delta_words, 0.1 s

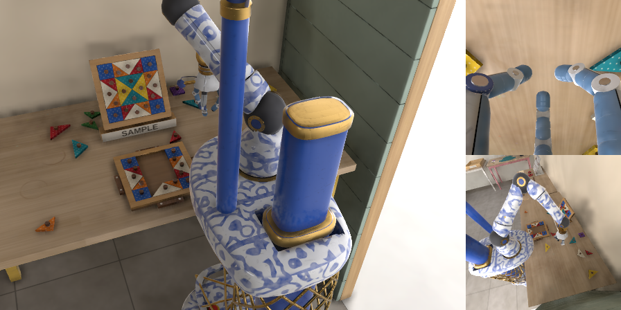R -48 1038 1398, -1 100 -3, 19 3 98, 31, tips 0 -24 147, 20 12 146, -21 12 147. Base. Camera 1107, 3 67 74, 100 -4 0

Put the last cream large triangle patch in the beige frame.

R right 25 away 56 tipaway 1 ccw 2 close 1t500499500i500500500m500500500 B500500500
